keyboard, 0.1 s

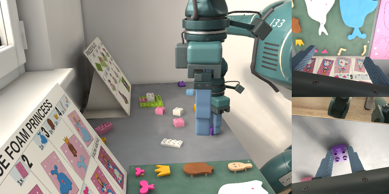R 208 442 945, 0 100 0, 35 0 -94, 31. L 88 192 474, 0 100 0, -19 0 -98, 110. Base. Camera 461, -1 32 95, 100 4 0

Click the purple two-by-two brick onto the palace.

R> a3 r7 w3 x30
